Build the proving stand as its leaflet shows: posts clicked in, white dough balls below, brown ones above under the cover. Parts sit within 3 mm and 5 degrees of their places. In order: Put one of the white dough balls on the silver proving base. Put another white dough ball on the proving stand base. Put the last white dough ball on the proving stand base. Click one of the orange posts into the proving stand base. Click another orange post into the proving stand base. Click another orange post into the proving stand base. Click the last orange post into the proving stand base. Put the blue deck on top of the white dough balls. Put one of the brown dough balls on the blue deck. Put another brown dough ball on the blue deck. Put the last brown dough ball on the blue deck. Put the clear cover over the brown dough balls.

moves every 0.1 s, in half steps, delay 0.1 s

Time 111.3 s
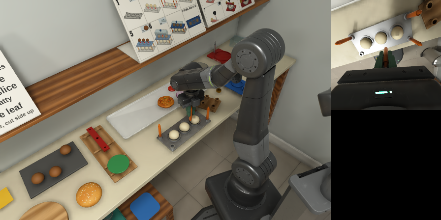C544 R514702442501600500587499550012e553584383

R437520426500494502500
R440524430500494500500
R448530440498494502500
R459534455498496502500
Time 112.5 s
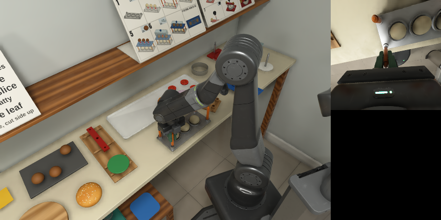C544 R495715421500600500583500556012e541586382

R500500500
hold
hold
R502500502
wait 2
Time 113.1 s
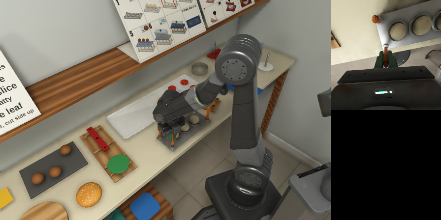C544 R495715421500600500583500556012e541586382

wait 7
R502498500
hold
hold
hold
R502502500
R502506500
R502508500
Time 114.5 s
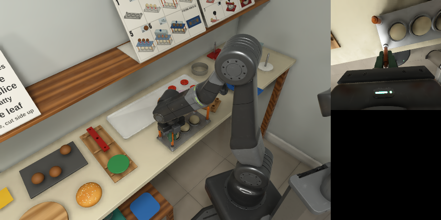C544 R495716421500600500583500556012e540586382

R500508500
R500510500
R502510500
R502510500
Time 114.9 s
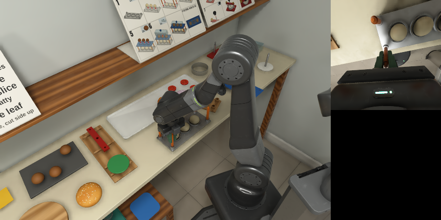C544 R495718421500600499583500556012e539587383

R502512500
R502512500502500500500
R502510500
R502510500
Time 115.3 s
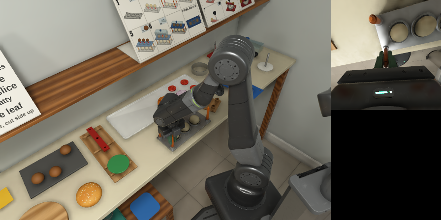C544 R495720421500600500583500556012e537588384

R502512500
R502516500
R502498502
hold
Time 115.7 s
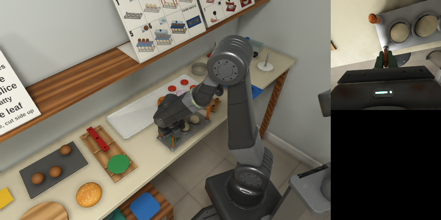C544 R495721421500600500583500556012e536588384

hold
hold
hold
hold
R502496500
R502494500
hold
hold
hold
R502498500
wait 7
R502500500500500500522
hold
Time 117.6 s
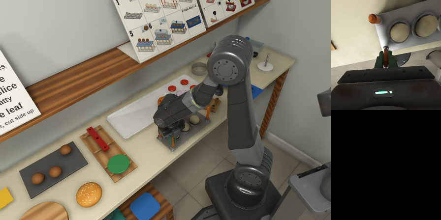C544 R495721421500600500583500556012e536588384

hold
hold
hold
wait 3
R507486492
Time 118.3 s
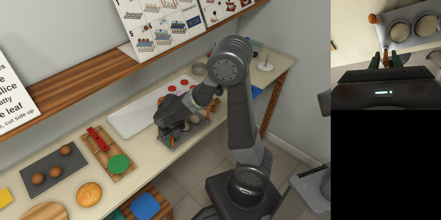C544 R495720421500600500583500556034e536588384

R513476485
R523470479
R535470480500502500540
R555476490500504500540
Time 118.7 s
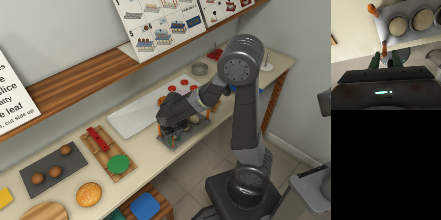C544 R500715417500600500583500556034e545585379

R574484505500506500540
R585492526498508500540
R591496542498508500532
R593500552500508500500
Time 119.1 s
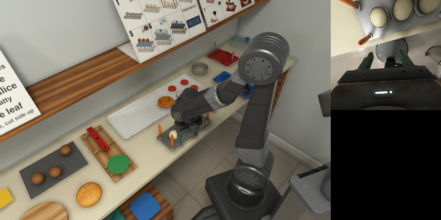C544 R518712422500600499586501551084e556583377

R590500560502510498500
R590500564500510498500
R588502568500510498500
R583504572502510498500
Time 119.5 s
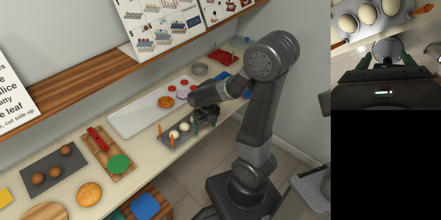C544 R538713436499600499590501544084e559583381

R581504575502510498500
R579502579502512498500
R575502581502512498500
R571504585500512498500
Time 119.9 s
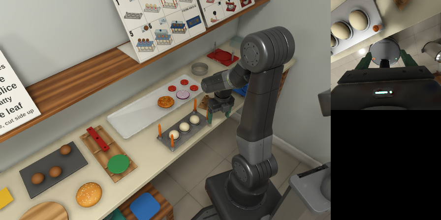C544 R557713455499600499594501535084e560585392

R566504589500512498500
R562506592502512498500
R560506594502514498500
R556504596500514498500
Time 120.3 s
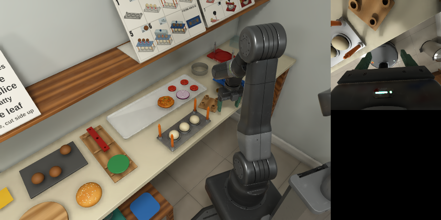C544 R570714475499600499597501526084e562589408

R550504597500514498500
R546504599502516498500
R544504599502516500500
R542504599502516500500
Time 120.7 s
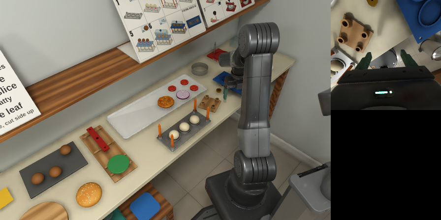C544 R580715494499600499599501515084e566597425

R542504599502514498500
R538504595502514498500
R534504592502516500500
R533502582502514500500
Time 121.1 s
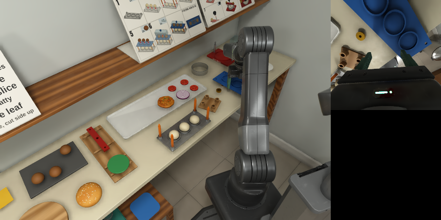C544 R588717516500600500600500504084e570608440

R527502570502510500500
R519502551502508500500
R512500535500506500500
R507498520
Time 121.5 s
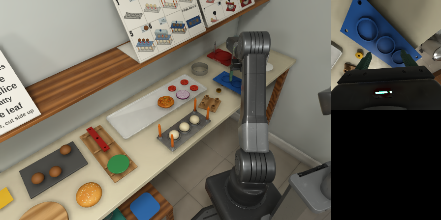C544 R593717529499600500600501497084e573617448

R503498510502502498500
hold
hold
hold
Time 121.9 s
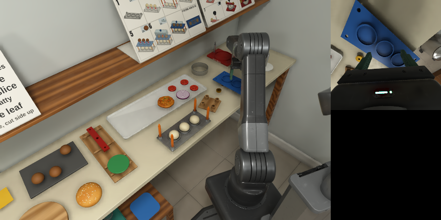C544 R594717530500600500600500496084e573618449

hold
hold
R496498498
R496498496
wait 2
R498498498
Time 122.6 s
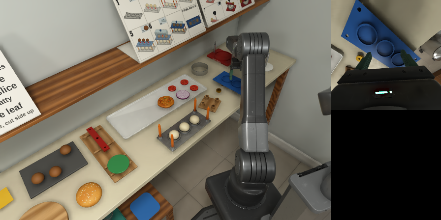C544 R593717530500600500600500496084e573617449

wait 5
R496512498
R494526498500498500500
R496532498
R498530496
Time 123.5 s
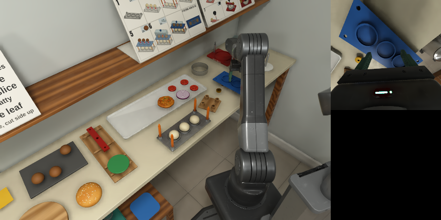C544 R593723530500600500600500497084e572619451

R500526498
R500520498
hold
R498500498
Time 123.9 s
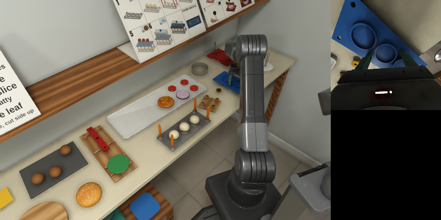C544 R593727530500600500600500497084e572621452

R498498498500500500460
R498498498500500500460
R498498498500500500460
hold
R500498498500500500460
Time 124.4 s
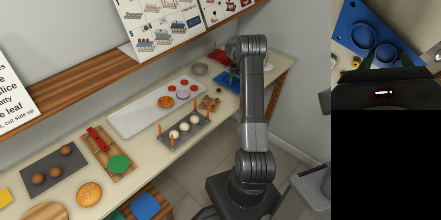C544 R593727530500600500600500497066e572621452

R500498498500500500490
R500498498500500500490
R498498498500500500490
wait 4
R498488496
R496476496
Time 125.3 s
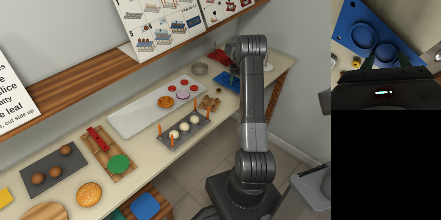C544 R593726530500600500600500497065e572621452

R489464487502494500500
R476458474502488500500
R459452459500478500500
R445450448500470500500
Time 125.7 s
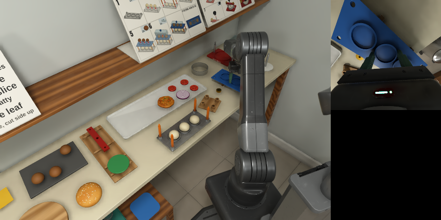C544 R587718525500600501600500507065e570614446

R436450440502468500500
R432450435502466500500
R430452433502464500500
R430454433502462502500
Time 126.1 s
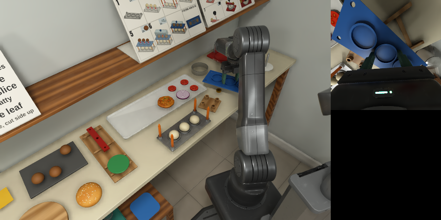C544 R573708512499600503594500533065e563601431

R430458431500462502500
R432462431500462500500
R432464433500462500500
R430466431500464500500
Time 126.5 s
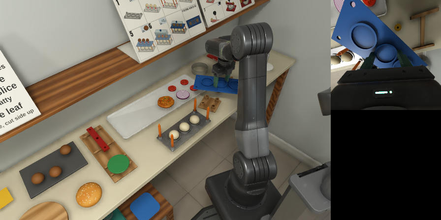C544 R555698495498600503578500562065e558593416

R430472431500464500500
R432476431498464500500
R434480432498464500500
R434482430498462500500
